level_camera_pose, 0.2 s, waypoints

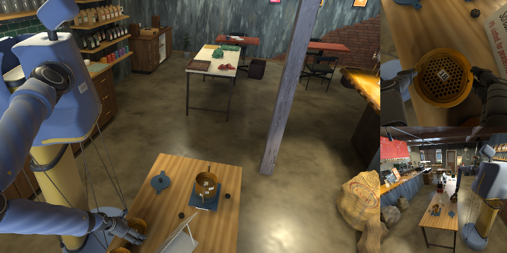R -262 1115 757, 38 82 42, 74 0 -68, 123, tips 0 -74 178, 15 72 179, -15 72 179. Base. Camera 1146, 2 53 85, 100 -3 0
R434779439538582542574500432123t500500500i500500500m500500500 B500500500

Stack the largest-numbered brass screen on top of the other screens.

R435777439537582543574501433108t500522501i500481501m500482501
